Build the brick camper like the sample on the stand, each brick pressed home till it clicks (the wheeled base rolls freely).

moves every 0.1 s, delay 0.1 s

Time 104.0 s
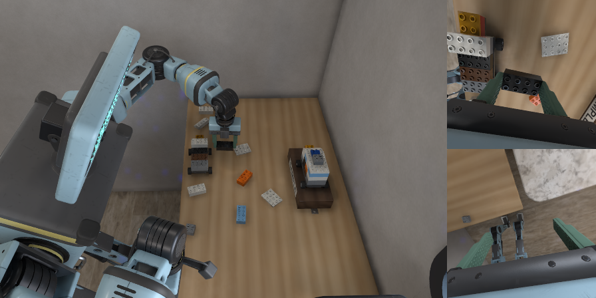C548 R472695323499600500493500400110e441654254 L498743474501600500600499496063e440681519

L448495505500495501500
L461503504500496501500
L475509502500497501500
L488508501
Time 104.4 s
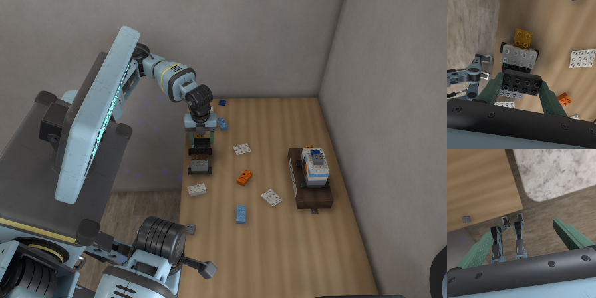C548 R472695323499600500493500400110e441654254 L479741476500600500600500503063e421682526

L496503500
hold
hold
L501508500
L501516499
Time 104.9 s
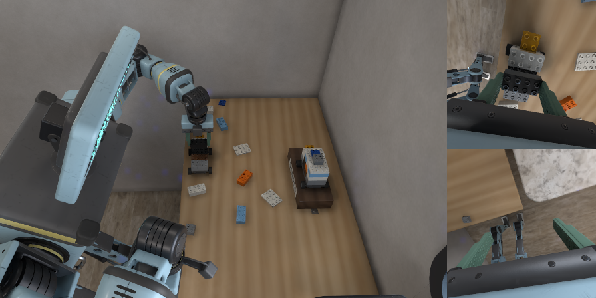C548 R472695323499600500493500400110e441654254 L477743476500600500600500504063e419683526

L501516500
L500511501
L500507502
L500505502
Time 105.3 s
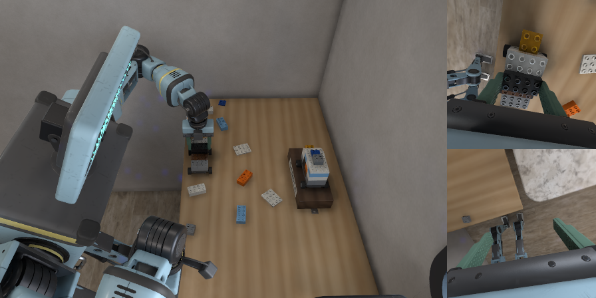C548 R472695323499600500493500400110e441654254 L477749476500600500600500503063e419683526

L500507501
L500509500499499500500
L499513500
L499517501
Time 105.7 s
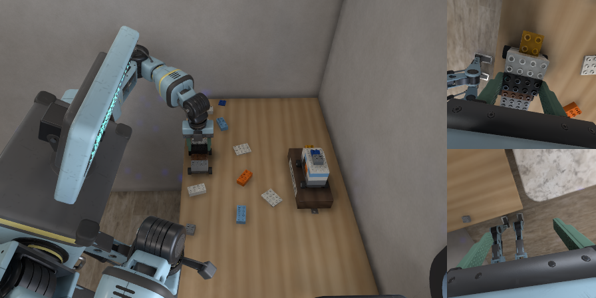C548 R472695323500600500493500400110e441654254 L477750476500600500600500504063e419684526

L499515501
L499515501500500502500
hold
hold
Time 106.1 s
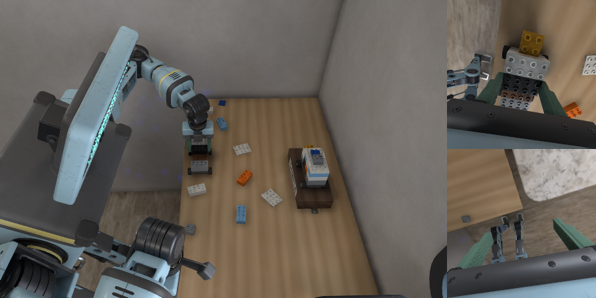C548 R472695323500600500493500400110e441654254 L477751475500600499600500504063e419684526

hold
L499508502500500501500
L500502502501500500514
L500500502
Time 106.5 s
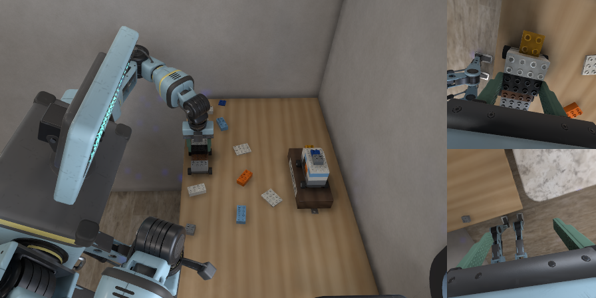C548 R472696323500600500493500400110e441654254 L477751476500600499600500504063e419684526

hold
hold
L500498500
L500490500
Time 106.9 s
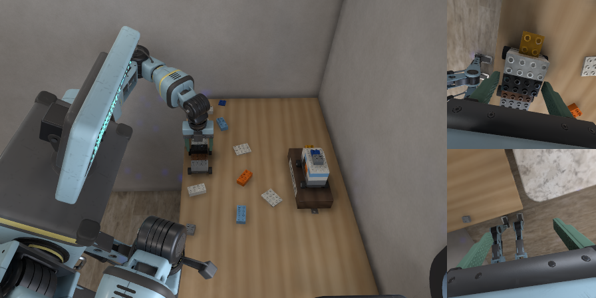C548 R472695323499600500493500400110e441654254 L477751476500600500600500504077e419684526

L501480499500498500500
L508470495500491500500
L517467490500484500500e520491496
L531479482500480500500e537489491
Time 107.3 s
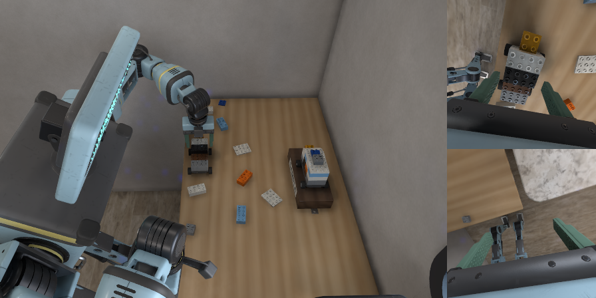C548 R472695323500600500493500400110e441654254 L478742475500600500600500510077e420683526

L542494476500478500500e549490484
L546508474500478500500e551494480
L546515475500478500503
L544520476500478500500
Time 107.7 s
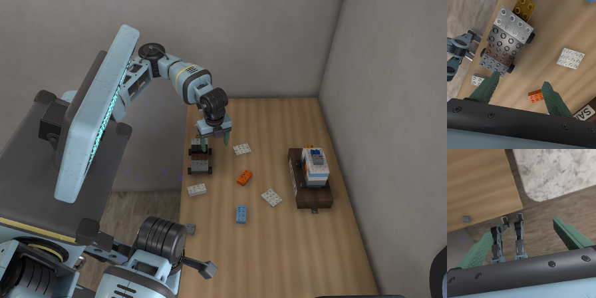C548 R472696323499600500493500400110e441654254 L495738466500600500592500540077e439679519

L542524476500479499500
L539527478500479499500
L534527481500479500500
L523524487500482500500
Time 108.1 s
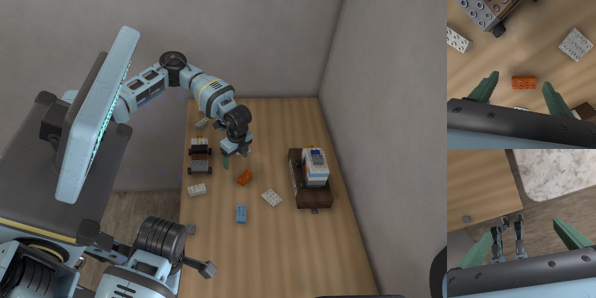C548 R472695323499600500493500400110e441654254 L513748456500600500574500568080e457681508

L513520493500486499500e511505489
L506512498500492499500
hold
hold
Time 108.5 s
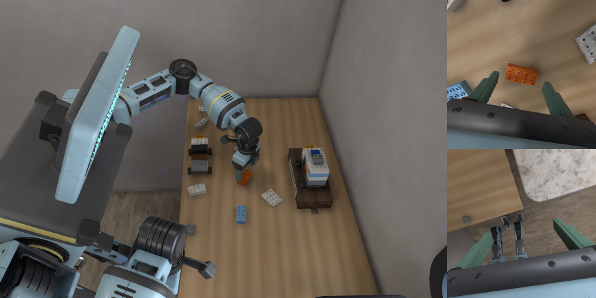C548 R472695323500600500493500400110e441654254 L520756452500600500558500582080e464683502

hold
L500507499
L500515499
L500518500
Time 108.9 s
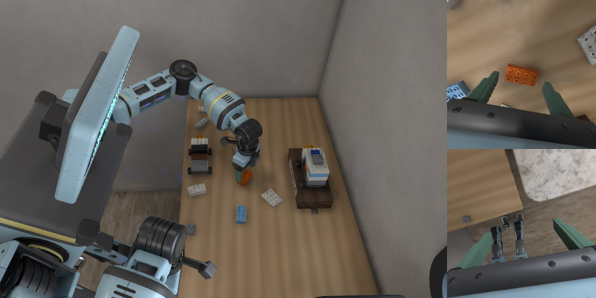C548 R472695323499600500493500400110e441654254 L520759452500600500558500582080e464684502

L500517500
L500512500
L500506500499501499460
L500502500499501500460
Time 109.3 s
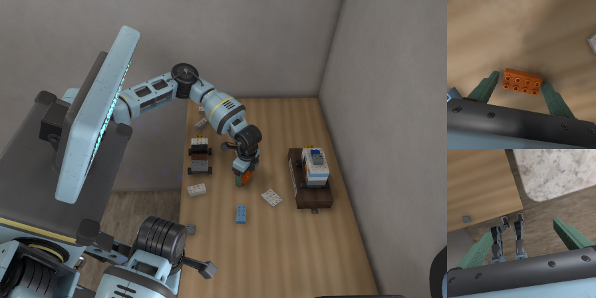C548 R472695323499600500493500400110e441654254 L520765452500600500558500582080e465687501

L500501500500500500460
L500500500500500500460
L500499500500500500490
L500492500500500500490
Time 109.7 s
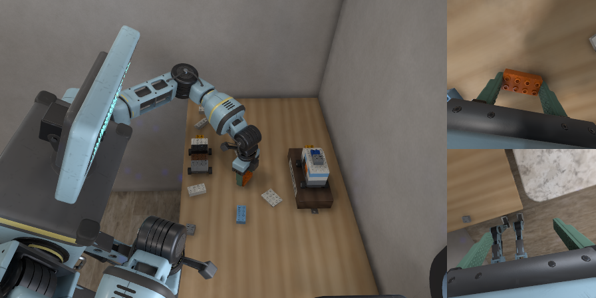C548 R472695323499600500493500400110e441654254 L520765452500600500558500581063e464687501

L499483501500502500490
L490472504500510500500
L478465508500520500500
L465466513500525500500
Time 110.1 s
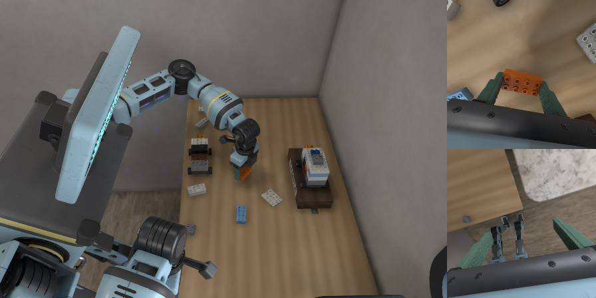C548 R472695323499600500493500400110e441654254 L517756453500600500567500575063e462685503

L454472517500526500500e465488528
L448479519500527501500e459490529
L446485520500527501500
L449490519500526501500
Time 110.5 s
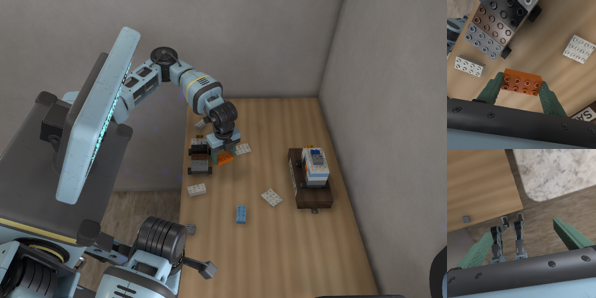C548 R472695323499600500493500400110e441654254 L497744460501600500590500543063e447680515

L453494517500526501500
L463499513500522501500
L475502509500517500500
L488502505500509500500
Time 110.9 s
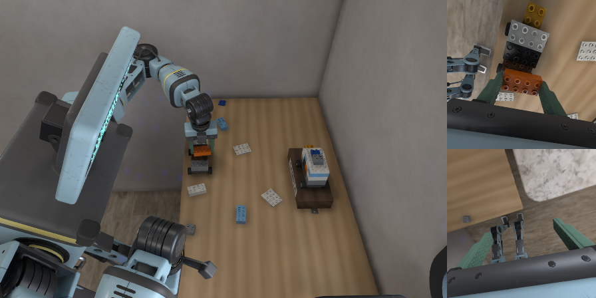C548 R472695323499600500493500400110e441654254 L479742467500600499600500509063e429681524

L496501502
hold
hold
L500509500500501500500
L500516500
